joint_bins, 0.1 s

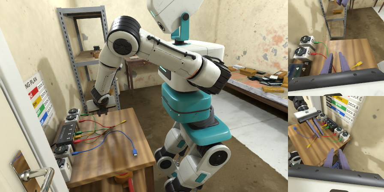R joints 100 92 -94 118 -70 53 -26, 461 -300 181, 48 52 -71, 74 -68 0, 19. L joints 122 2 -146 98 46 13 -110, 478 -97 78, 14 -67 -73, -98 -20 0, 25. Torso joints 311. Base. Camera 347 692 511, -13 -90 -41, -98 17 -7

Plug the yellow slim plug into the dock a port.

128 128 128 128 128 128 128 38 126 129 128 122 110 141 134 50 128 128 128 128
